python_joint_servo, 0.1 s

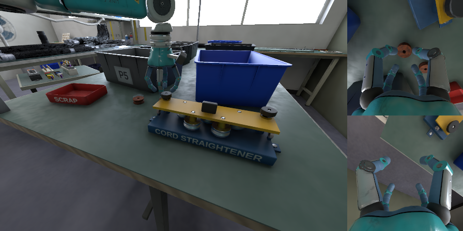R joints 87 67 -64 122 102 -93 84, 384 -216 191, 0 1 -100, 99 -16 0, 80, tips 0 -47 123, 47 0 123, 0 46 123, -46 0 123. L joints 76 48 -70 84 -96 85 -113, 533 218 54, 1 0 -100, -96 -28 -1, 46, tips 0 30 123, 29 0 123, 0 -30 123, -29 0 123. Torso joints 359. Base. Head 22 32. Camera 161 33 211, 78 31 -54, 37 -93 0
right.servo_j([1.510, 1.163, -1.123, 2.133, 1.778, -1.616, 1.473])
right.gripper.move(0.080)
right.move_thumb(0.000, -0.047, 0.123)
right.move_index(0.047, 0.000, 0.123)
right.move_middle(0.000, 0.046, 0.123)
right.move_ring(-0.046, 0.000, 0.123)
left.servo_j([1.322, 0.832, -1.228, 1.472, -1.677, 1.480, -1.964])
left.gripper.move(0.046)
left.move_thumb(0.000, 0.030, 0.123)
left.move_index(0.029, 0.000, 0.123)
left.move_middle(0.000, -0.030, 0.123)
left.move_ring(-0.029, 0.000, 0.123)
torso.move(0.359)
base.move(0.000, 0.000, 0.000)
head.move(0.378, 0.566)

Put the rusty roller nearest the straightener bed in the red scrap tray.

right.servo_j([1.450, 1.340, -1.083, 2.217, 1.812, -1.605, 1.379])
right.gripper.move(0.081)
right.move_middle(0.000, 0.047, 0.123)
right.move_ring(-0.047, 0.000, 0.123)
left.servo_j([1.322, 0.832, -1.228, 1.475, -1.677, 1.480, -1.962])
left.gripper.move(0.047)
left.move_middle(0.000, -0.029, 0.123)
